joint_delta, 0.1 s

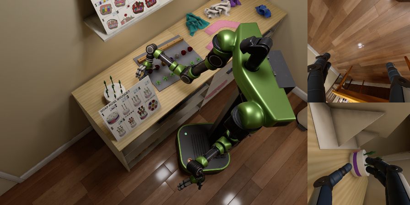R joints 41 19 86 38 -112 -75, 565 -380 932, 58 77 -25, 32 7 95, 31, tips 0 -25 145, 12 24 146, -12 24 146. L joints 33 -23 126 -28 -108 -33, 282 427 804, 33 34 -88, -94 6 -33, 126, tips 0 75 145, 12 -74 147, -12 -74 147. Torso joints 605. Base. Camera 546 596 2367, -4 -46 -88, -100 8 1

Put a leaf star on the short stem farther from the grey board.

R482497528428498409501t500500500i500501500m500500500 B500500500
